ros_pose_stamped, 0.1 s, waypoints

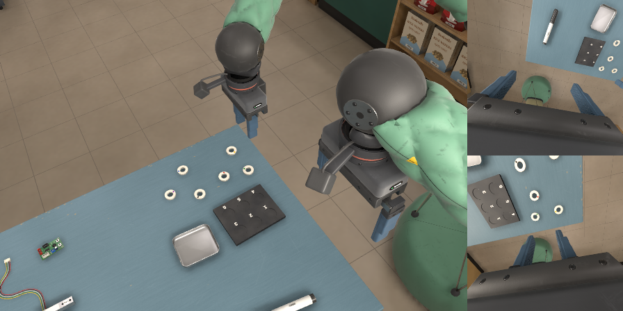R 763 -318 976, -1 0 -100, 0 -100 0, 42. L 778 23 1134, 0 0 -100, 0 -100 0, 110. Camera 1047 239 1644, -25 -58 -78, -87 48 -7
right_pose: {position: {x: 0.7626, y: -0.3178, z: 0.9760}, orientation: {x: 1.000, y: 0.001, z: -0.004, w: 0.000}}
right_gripper: {position: 0.0421}
left_pose: {position: {x: 0.7778, y: 0.0232, z: 1.1337}, orientation: {x: -1.000, y: 0.000, z: 0.001, w: 0.002}}
left_gripper: {position: 0.1100}

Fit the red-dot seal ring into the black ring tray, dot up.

right_pose: {position: {x: 0.8098, y: -0.3096, z: 0.9403}, orientation: {x: 1.000, y: 0.000, z: 0.000, w: 0.000}}
right_gripper: {position: 0.0381}
left_pose: {position: {x: 0.7770, y: 0.0237, z: 1.1342}, orientation: {x: -1.000, y: 0.000, z: 0.000, w: 0.001}}
